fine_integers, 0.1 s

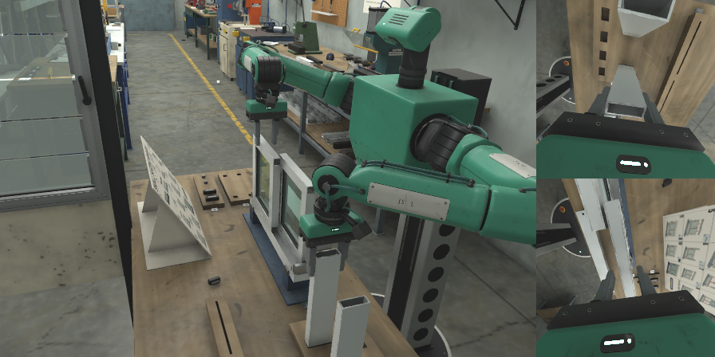R 459 -88 1139, 0 0 -100, 100 0 0, 40. L 474 396 1041, 0 0 -100, 100 0 0, 56. Base. Camera 800 1012 1577, -27 -86 -44, -96 29 2
45903,-8784,113867,22146,22190,-2,4026,47388,39556,104085,22163,22238,-51,5592,0,0,0

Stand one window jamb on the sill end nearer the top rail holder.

45956,-10363,115321,21534,22563,1,4026,47568,37884,107839,22155,22229,-25,4623,4,-8,-4
